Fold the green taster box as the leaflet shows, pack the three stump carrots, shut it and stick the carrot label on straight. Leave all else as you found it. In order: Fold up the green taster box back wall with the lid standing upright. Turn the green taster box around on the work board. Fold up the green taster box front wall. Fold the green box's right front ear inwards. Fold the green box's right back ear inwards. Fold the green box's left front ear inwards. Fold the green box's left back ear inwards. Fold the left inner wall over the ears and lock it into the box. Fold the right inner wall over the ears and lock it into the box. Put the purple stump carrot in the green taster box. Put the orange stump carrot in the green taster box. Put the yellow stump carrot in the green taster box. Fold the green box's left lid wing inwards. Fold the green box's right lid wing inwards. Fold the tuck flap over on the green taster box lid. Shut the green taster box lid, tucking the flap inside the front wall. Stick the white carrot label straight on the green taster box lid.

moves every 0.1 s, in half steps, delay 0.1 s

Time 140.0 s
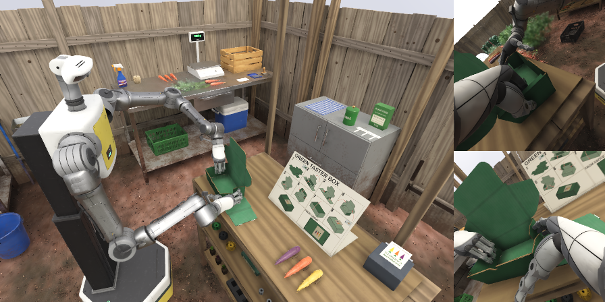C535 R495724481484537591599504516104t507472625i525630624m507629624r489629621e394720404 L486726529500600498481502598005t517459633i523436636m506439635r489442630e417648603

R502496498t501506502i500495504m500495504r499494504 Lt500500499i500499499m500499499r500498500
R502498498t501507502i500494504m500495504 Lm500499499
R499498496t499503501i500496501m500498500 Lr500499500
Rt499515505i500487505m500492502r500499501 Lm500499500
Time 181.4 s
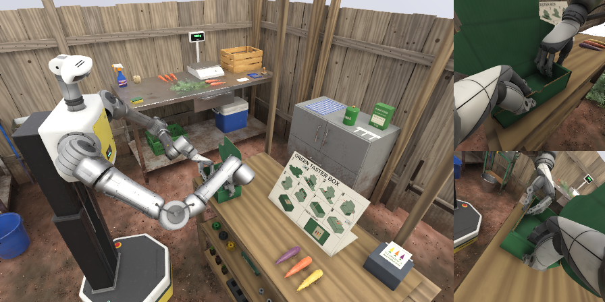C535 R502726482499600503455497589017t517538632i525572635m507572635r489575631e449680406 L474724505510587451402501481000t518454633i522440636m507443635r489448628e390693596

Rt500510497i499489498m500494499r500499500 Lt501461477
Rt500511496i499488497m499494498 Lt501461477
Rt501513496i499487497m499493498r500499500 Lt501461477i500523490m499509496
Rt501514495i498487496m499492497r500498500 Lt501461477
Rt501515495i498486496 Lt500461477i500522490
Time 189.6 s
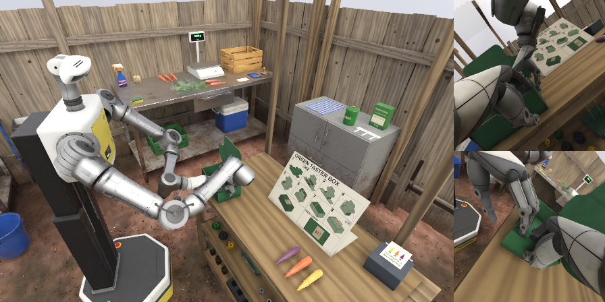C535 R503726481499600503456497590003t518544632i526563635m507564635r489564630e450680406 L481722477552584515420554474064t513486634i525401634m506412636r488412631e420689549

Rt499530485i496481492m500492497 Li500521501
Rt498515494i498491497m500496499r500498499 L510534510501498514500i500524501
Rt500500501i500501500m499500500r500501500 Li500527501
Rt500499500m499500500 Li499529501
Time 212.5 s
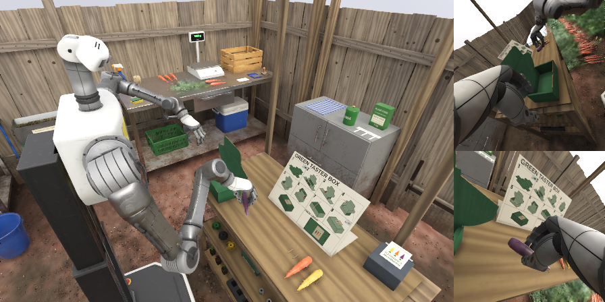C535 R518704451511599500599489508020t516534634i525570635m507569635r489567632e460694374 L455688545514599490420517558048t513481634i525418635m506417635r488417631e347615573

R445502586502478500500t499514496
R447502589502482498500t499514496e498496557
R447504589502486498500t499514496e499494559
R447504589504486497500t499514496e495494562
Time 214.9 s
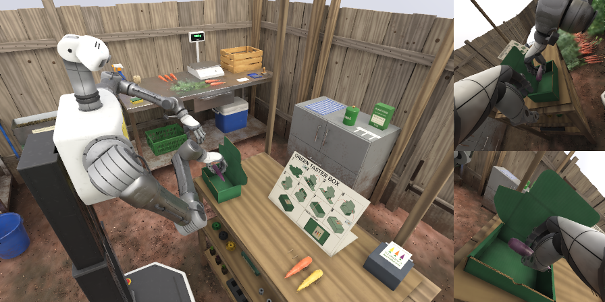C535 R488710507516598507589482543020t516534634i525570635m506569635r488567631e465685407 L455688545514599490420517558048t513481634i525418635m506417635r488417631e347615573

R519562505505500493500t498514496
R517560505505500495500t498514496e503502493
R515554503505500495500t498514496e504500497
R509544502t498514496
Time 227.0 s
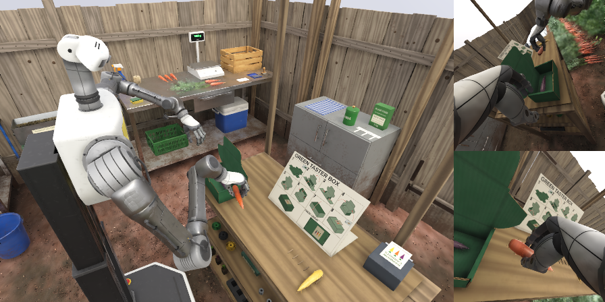C535 R511705464513599502597487522021t515530634i524566636m507567635r489567631e470689375 L455688545514599490420517558048t513481634i525418635m506417635r488417631e347615573

R447504589504486497500t500511497i500493497m500496498e491498571
R447504589504486497500t500513497e489494571
R447504589504486497500t500514496i499492497e489492571
R448504591502486498500t500515496i499492498r499498500e487488574
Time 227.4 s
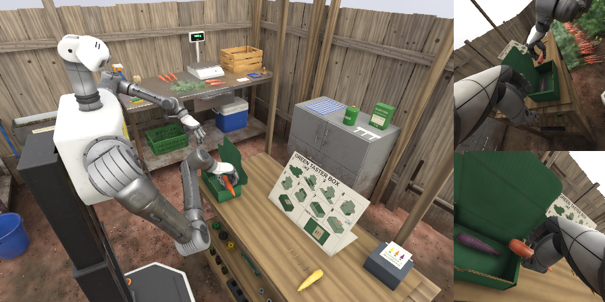C535 R500707484515599504593485533021t515529634i525566635m507567635r489567631e469689389 L455688545514599490420517558048t513481634i525418635m506417635r488417631e347615573

R448504591502486498500t500514496e485486574
R450502583504486497500t500514496e484486566
R471500550t500514496m499495498r500497499e491490540
R489498516t500514496
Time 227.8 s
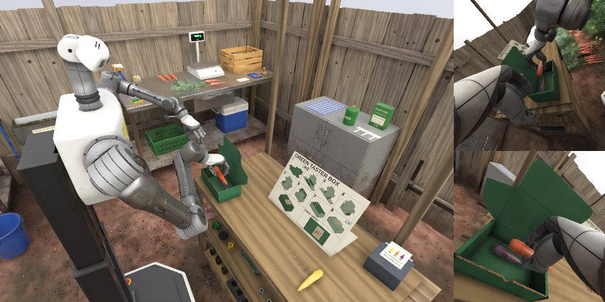C535 R489708504516598506589483542021t515530634i525566635m507567635r488566632e465686405 L455688545514599490420517558048t513481634i525418635m506417635r488417631e347615573

Rt500514496
R501498494t500510498i499495499m500497499r500499500
Rt500510498
Rt500510498
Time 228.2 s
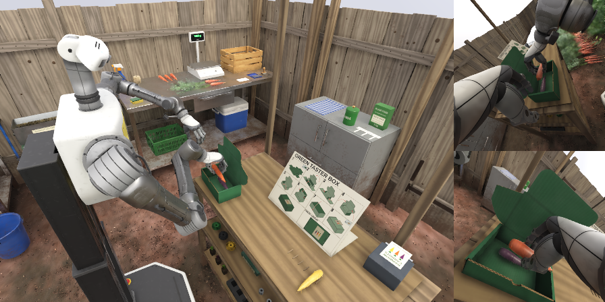C535 R488708506516598507589482543021t515530634i525566635m506567635r488566631e465686406 L455688544514599490420517558048t513481634i525418635m506417635r488417631e347615573

R499514496497498507500t500510498i499494498r500498499
R501542496490498520500t500510498e503496506
R503564495485498531500t500510498e520488508
R503570495484498535500t500512497r500499500e522486510
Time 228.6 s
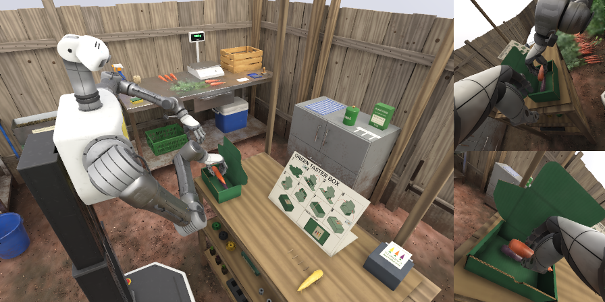C535 R487712506510599504589490544021t515529634i525566636m506567635r488566631e465685406 L455688545514599490420517558048t513481634i525418635m506417635r488417631e347615573

R503564493487498529500t500513497i499494498e512492510
R501546496493498516500t500515496i499493497m500496498
R499534496t500515496r500498499
R497528496t500515496i499492498
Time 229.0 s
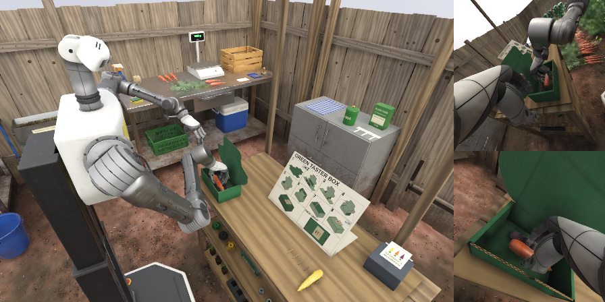C535 R487726505490599494589512545021t515529634i525566635m506567635r488566631e468684408 L456688545514599490420517558048t513481634i525418635m506417635r488417631e347615573

R497522496t500507498i499496499m500498499r500499500
R497514496500500502500t500499500i500500501m500501501r500501500
Ri500501500
Rm500502501r500502500
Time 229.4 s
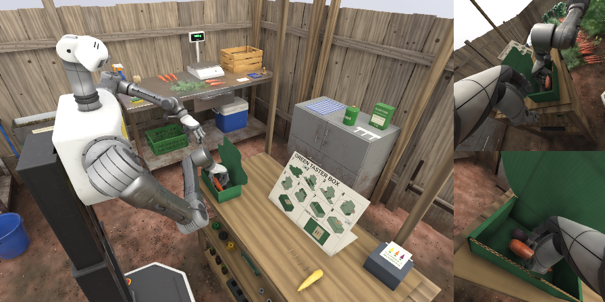C535 R487729505491599495589510545022t515528634i525566635m506566634r488566631e467684407 L455688544514599490420517558048t513481634i525418635m506417635r488417631e347615573

Rt500501500i500502500m500504501r500502500
Rt500500499r500502500
Rt500497500i500507500m500510502r500505500
Rt499495499i500512500m501515502r500509500
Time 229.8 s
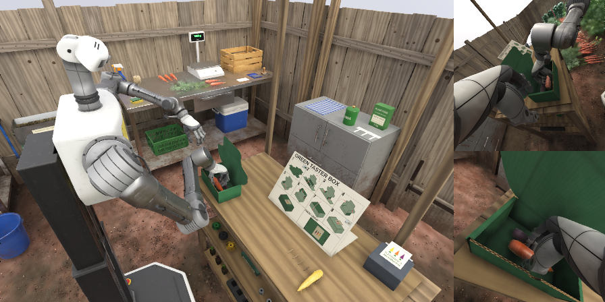C535 R487729505491599495589510545024t515526634i525567635m506565633r488568631e467684407 L455688545514599490420517558048t513481634i525418635m506417635r488417631e347615573

Ri500513500m501516503
R501512496t500499500i500513500m501517503
Ri500510500m501515503
Rm501513503
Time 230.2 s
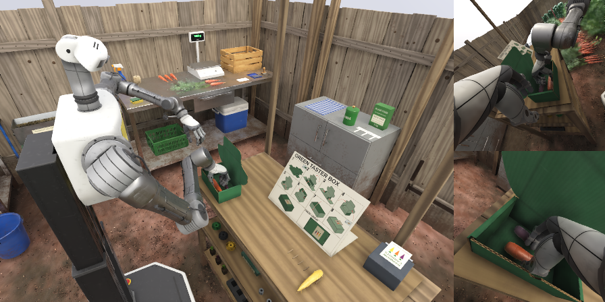C535 R487729505491599495589510545036t514523634i524577635m507573634r488577631e467684407 L455688544514599490420517558048t513481634i525418635m506417635r488417631e347615573

Rt500501500i501506501m501513503
Rt500502500
Ri501504501m500511503
Ri501503502m500511504
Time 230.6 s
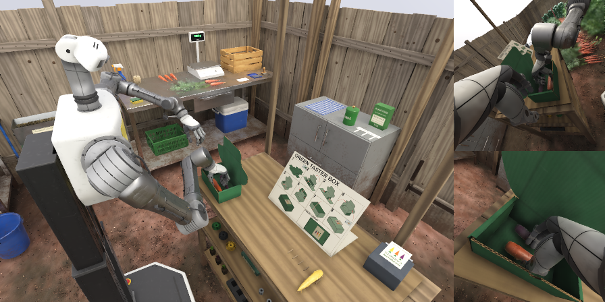C535 R487729505491600496589510545038t514524634i525579635m507577634r488577631e467684407 L455688544514599490420517558048t513481634i525418635m506417635r488417631e347615573

hold
R503498495i501502501
R503468495
R502442498500500500500i500499500m500504502r501501500
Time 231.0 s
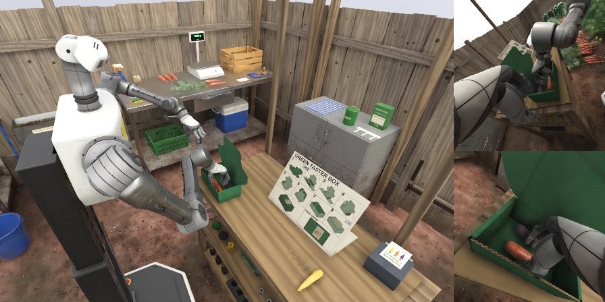C535 R487728505491599495589511545042t514525634i525581636m507585637r488577631e467685407 L455688545514599490420517558048t513481634i525418635m506417635r488417631e347615573

R495428495504500491500i499497499m500493498
R490432492509500484500t500499500m500492497r500501500e511494496
R488444492512500477500m500493497r500501500
R491452494513500473500t500498500m500498499r500501500 L499498496
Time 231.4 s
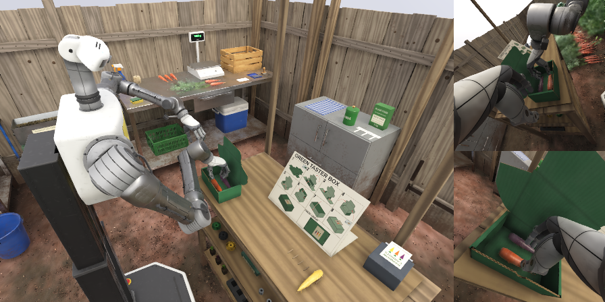C535 R487714505498600500589502545038t514524634i525578635m507580636r489578631e468684407 L455688545514599490420517558048t513481634i525418635m506417635r488417631e347615573

R491458494513500473500i500501500r500501500
R507466474510502480500t500497500i500503500m500502500r500503500
R533480439504508491500e519506452
R553490413500514500500e522508435
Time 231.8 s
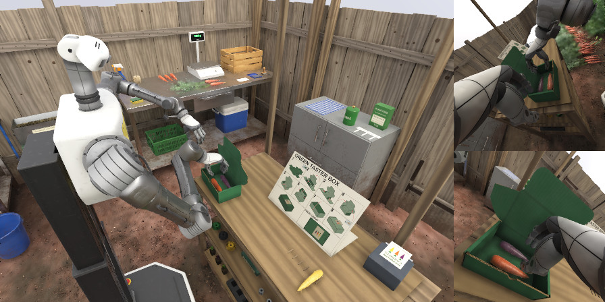C535 R488707501515599508588483544041t514522634i525580635m507579635r489580631e469685403 L455688545514599490420517558048t513481634i525418635m506417635r488417631e347615573

R559494401498514502500e519506429
R559494401498514502500e517504430
R557494404499516504500e517502430
R556492406499516504500e516500434
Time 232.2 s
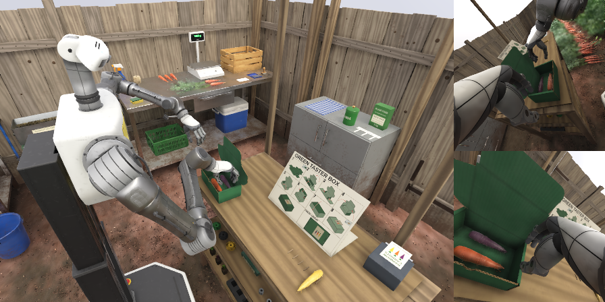C535 R500705481514599506593485534043t514521634i525581635m507580635r489581631e474686387 L455688544514599490420517558048t513481634i525418635m506417635r488417631e347615573

R558492406496514503500e514496432
R560492405496516503500e512494435
R560494405498520502500e509492437
R562496405498526502500e504494444
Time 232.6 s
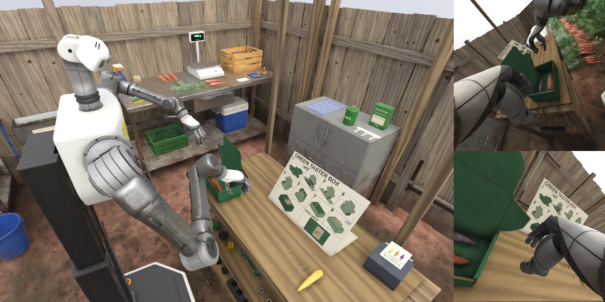C535 R513704462511599503597488523043t514521634i525581635m507580635r489581631e476686372 L455688545514599490420517558048t513481634i525418635m506417635r488417631e347615573

R564498407498530502500e501494453
R565500413500534500500e501494463
R564502417500538500500e501496473
R564502419500538500500e502496479
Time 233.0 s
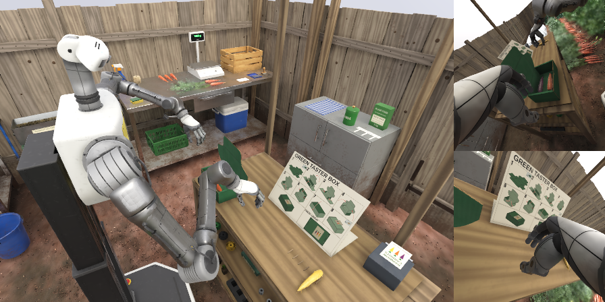C535 R526704443510599501599490501043t514521634i525581635m507580635r489581631e477684361 L455688545514599490420517558048t513481634i525418635m506417635r488417631e347615573

R564502419498538498500e503494483
R564502417498540498500e506494487
R564502417500540500500e506494491
R564502419500540500500e509492492
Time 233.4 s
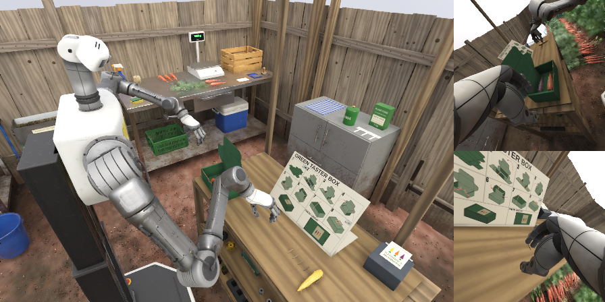C535 R540704425509600498596490473044t514521634i525581635m507580635r489581631e477683356 L455688545514599490420517558048t513481634i525418635m506417635r488417631e347615573

R564502419500538500500e513490495
R564502419500538498500e518488497
R562502419500538498500e520488498
R562500419498540500500e523486504
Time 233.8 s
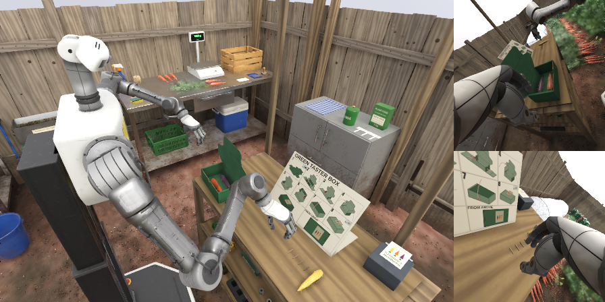C535 R554705408508600496584491447044t514521634i525581635m507580635r489581631e479682354 L455688545514599490420517558048t513481634i525418635m506417635r488417631e347615573

R564502419498540500500e526484507
R564502419500538500500e528480507
R564502419500538498500e530478509
R564500419500538498500e535476512
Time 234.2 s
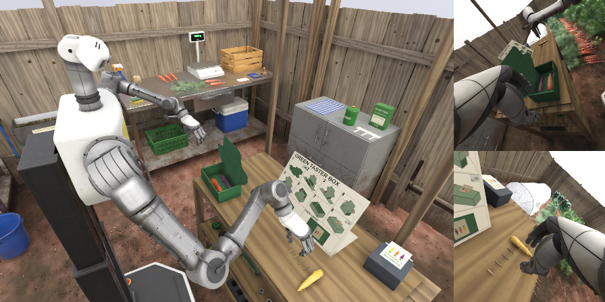C535 R567706391506600494566492426044t514521634i525581635m507580635r489581631e484678354 L455688545514599490420517558048t513481634i525418635m506417635r488417631e347615573

R564500419500538500500e539472515
R549500436500530500500e533474514
R523500469e518486509
R505498493498504498500
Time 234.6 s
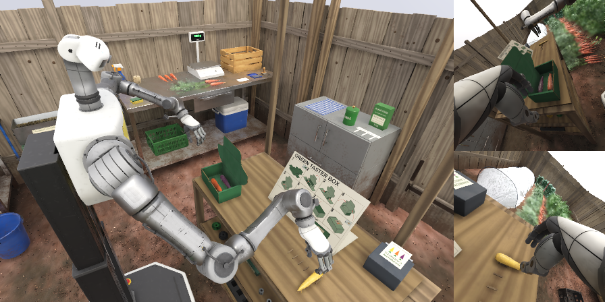C535 R579706377504600493547492412044t514521634i525581635m507580635r489581631e491673356 L456688544514599490420517558048t513481634i525418635m506417635r488417631e347615573

hold
hold
R502536498504496501500
R505572495509494504500
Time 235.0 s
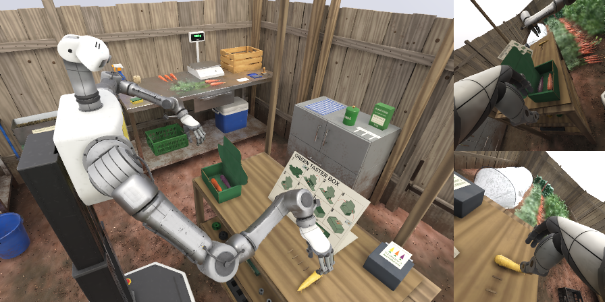C535 R579706377504600492546491412044t514521634i525581635m507580635r489581631e491673357 L455688545514599490420517558048t513481634i525418635m506417635r488417631e347615573

R507588493511492504500
R507580495511492504500
R503562495
R500546498
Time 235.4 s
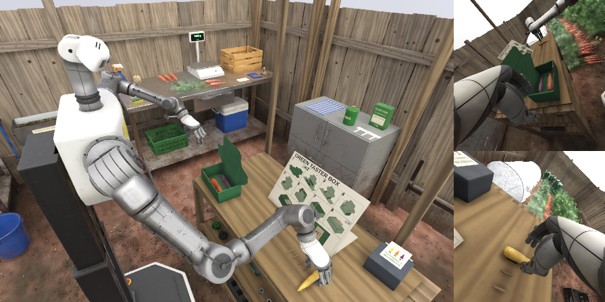C535 R581724376500600499551499414044t514521634i525581635m507580635r489581631e488675357 L456688544514599490420517558048t513481634i525418635m506417635r488417631e347615573

R498538498e499502504
R498534498
R498520498
R498506498
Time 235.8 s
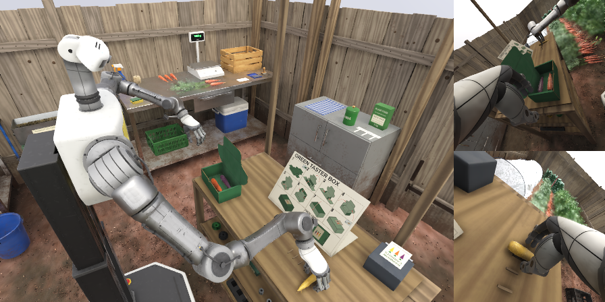C535 R581732376500600500551500414044t514521634i525581635m507580635r489581631e488676358 L455688545514599490420517558048t513481634i525418635m506417635r488417631e347615573

hold
Rt500502500i500499500m500499500r500499500
Rt501505500i500496500m500496500r500495500
hold
Rt501504500i500496500m500496500r500495500
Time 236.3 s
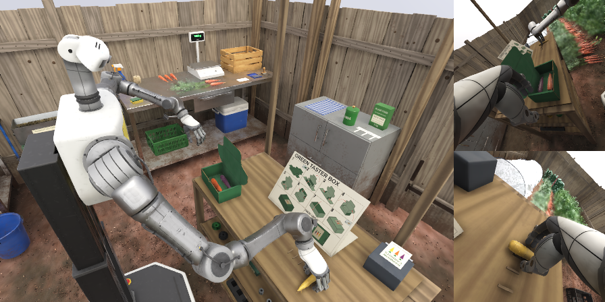C535 R581732376501600500551499414039t514524634i525579635m507578635r489579631e488676358 L455688545514599490420517558048t513481634i525418635m506417635r488417631e347615573

Rt501503500i500496500m500496500r500495500
Rt500503500i500496500m500496500r500495500
Rt500503500i500496500m500496500r500495500
Rt501503500i500496500m500496500r500495500
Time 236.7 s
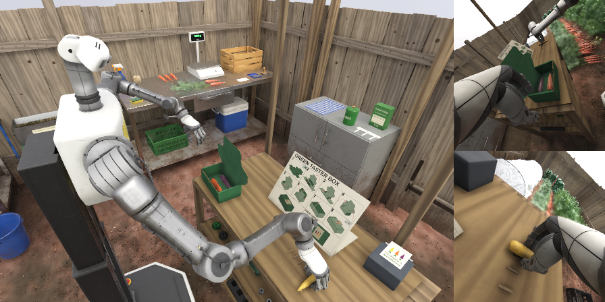C535 R581732376501600500551499414030t515528634i525574635m507573635r489572631e488676358 L455688544514599490420517558048t513481634i525418635m506417635r488417631e347615573

Rt501503500i500496500m500496500r500495500
Rt501504500i500496500m500496500r500495500
Ri500496500m500496500r500495500
Rt501504500i500496500m500496500r500495500
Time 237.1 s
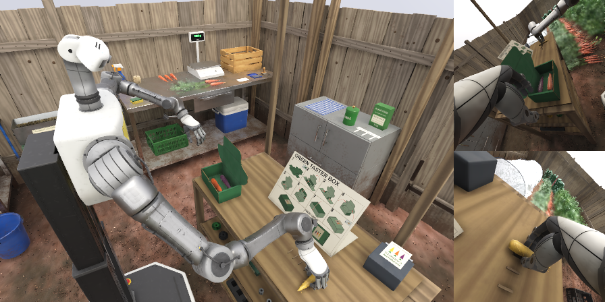C535 R581732376501600500551499414022t515531634i525569635m507569635r489566631e488676358 L455688544514599490420517558048t513481634i525418635m506417635r488417631e347615573

Rt500499500i500501500m500498500r500495500
Rt500505499i500498500m500500499r500499500
Rt501511497i499496498m500499499
Rt502516496i499493498m500498499
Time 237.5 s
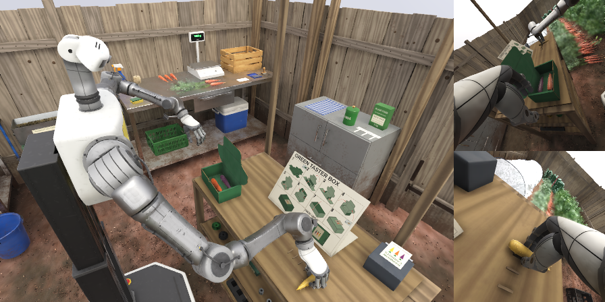C535 R581732376501600500551499414021t515531634i525568636m507567635r489564632e488676358 L455688544514599490420517558048t513481634i525418635m506417635r488417631e347615573

R500500498t501514496m500497499r500498499
Rt501513496i500492498m500496499r500497499
Rt501513497
Rt501513497
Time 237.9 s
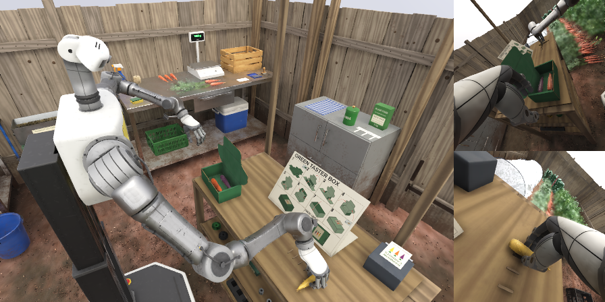C535 R581732376501600500551499414018t516533634i525568635m507567635r489564631e488676359 L455688545514599490420517558048t513481634i525418635m506417635r488417631e347615573

Rt501513497i499492498
R498492498t501513496
R498456500498500498500t501513496
R496416501493500495500t501514496
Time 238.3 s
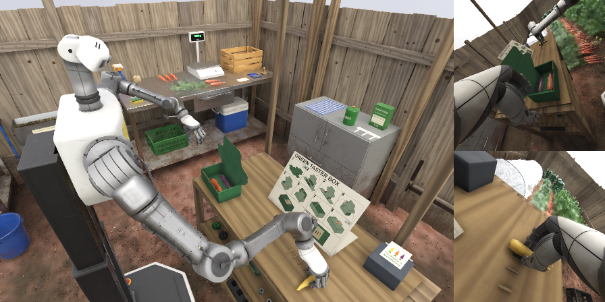C535 R581731376501600500551499414018t516533634i525568635m507567635r489564631e488676358 L455688545514599490420517558048t513481634i525418635m506417635r488417631e347615573

R489394508493496495500t501513496
R477400521493490495500t501513496e507490482
R459426544495478497500t501513496
R443456564496470499500t501513496
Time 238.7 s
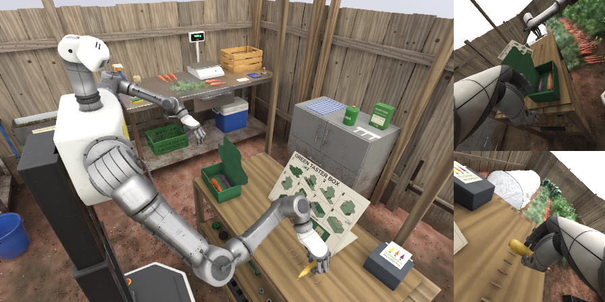C535 R578711380505600495555493417018t516533634i525568635m507567635r489564631e488675355 L455688544514599490420517558048t513481634i525418635m506417635r488417631e347615573

R433478576498464500500t501513496
R430490580500462500500t501513496e473518495
R430496580500462500500t501513496e475516497
R429496578500462500500t501513496e478516500
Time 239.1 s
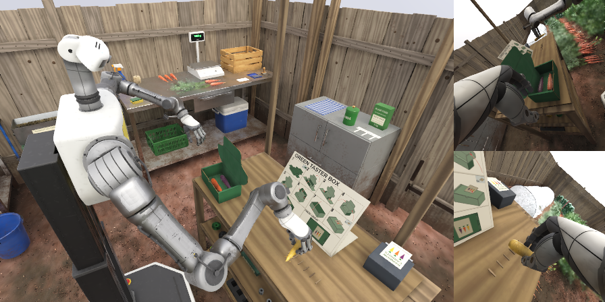C535 R564706396508600495575491434018t516533634i525568635m507567635r489564631e483679353 L455688545514599490420517558048t513481634i525418635m506417635r488417631e347615573

R431496578500462500500t501513496e480514504
R430498580500462500500t501513497e483512507
R430496580500462500500t501513497e485512509
R431496578500462500500t501513497e490510512
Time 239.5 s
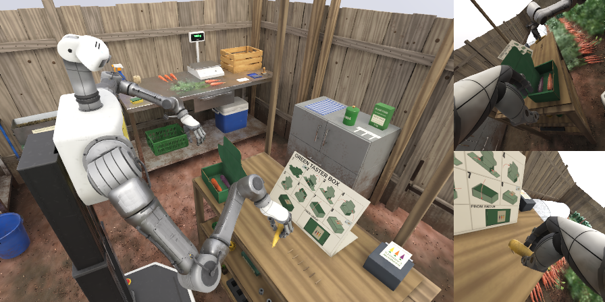C535 R550706413510599496590490457018t516533634i525568635m507567635r489564631e478682353 L455688545514599490420517558048t513481634i525418635m506417635r488417631e347615573

R430496580500462502500t501514496e492510514
R430496580500462502500t501514496e495508517
R431496578500462500500t501514496e495506519
R431496578500460500500t501513496e498506521
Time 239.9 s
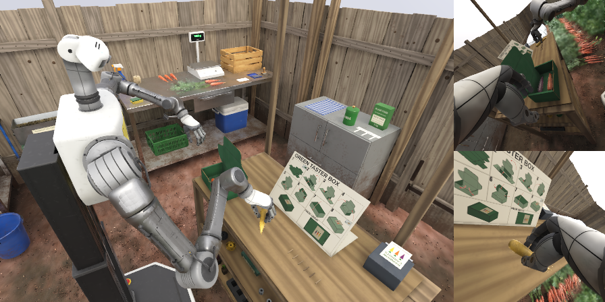C535 R536705430510599498598489483018t516533634i525568635m507567635r489564631e476684356 L455688545514599490420517558048t513481634i525418635m506417635r488417631e347615573

R430496580502462500500t501513496e499506527
R432496580502464500500t501513496e502506532
R434496582500466500500t501513496e501504538
R434498584500470500500t500513496e501504549
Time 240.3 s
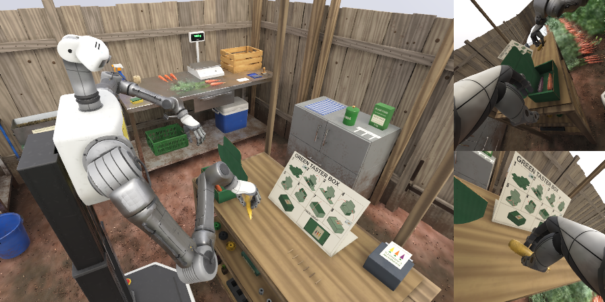C535 R521705447511599501599489509018t516533634i525568635m507567635r489564631e476685361 L455688545514599490420517558048t513481634i525418635m506417635r488417631e347615573

R439500587502474498500t500513496e498506557
R441504588502478498500t500513496e495506562
R442502590502482498500t500513496e495504570
R443502588504486497500t500513496e493502572
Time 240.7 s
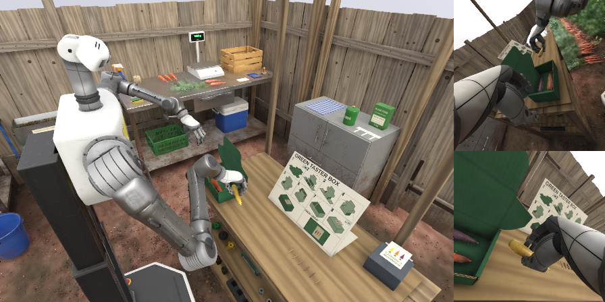C535 R509705467513599502595487527018t516533634i525568635m507567635r489564631e475686373 L455688545514599490420517558048t513481634i525418635m506417635r488417631e347615573

R445504588504486497500t500513496e489500573
R445504588502486498500t500513497e487498574
R446504590502486498500t500513497e486494576
R446504590504486497500t500513497e485492574
